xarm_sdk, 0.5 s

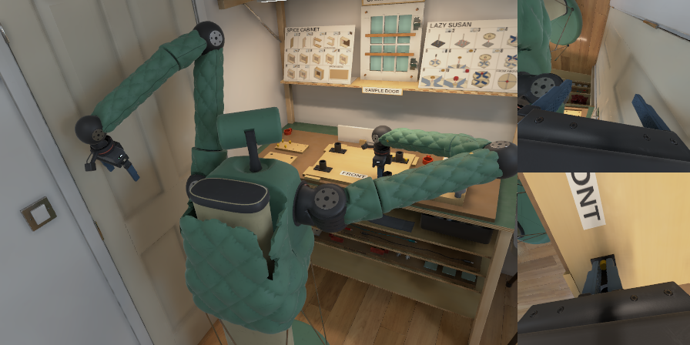R 620 -321 59, 1 0 -100, 99 -12 1, 12. L -120 424 427, 33 12 -94, 6 99 15, 110. Base. Camera -825 -530 991, 74 44 -51, 43 -89 -14
right.set_servo_cartesian([619.7, -321.0, 59.4, 179.7, 0.0, 83.0])
right.set_gripper_position(91)
left.set_servo_cartesian([-120.3, 424.0, 426.8, 171.1, 18.3, 173.7])
left.set_gripper_position(850)
base.move(0.0, 0.0, 0.0)

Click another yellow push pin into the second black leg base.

right.set_servo_cartesian([618.6, -321.0, 46.3, 180.1, 0.1, 83.0])
right.set_gripper_position(0)
left.set_servo_cartesian([-120.2, 423.9, 426.9, 171.0, 18.3, 173.7])
